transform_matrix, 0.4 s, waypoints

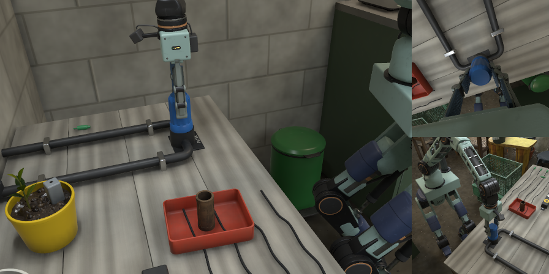R 613 83 111, 0 0 -100, 21 -98 0, 51. Base. Camera 499 890 497, 6 -86 -51, -100 -4 -5
matrix: 0.978 0.209 -0.002 0.613 0.209 -0.978 0.002 0.083 -0.001 -0.003 -1.000 0.111; gripper: 0.051
base: 0.000 0.000 0.000

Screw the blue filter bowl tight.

matrix: 0.976 0.219 -0.002 0.613 0.219 -0.976 0.002 0.083 -0.001 -0.003 -1.000 0.111; gripper: 0.085
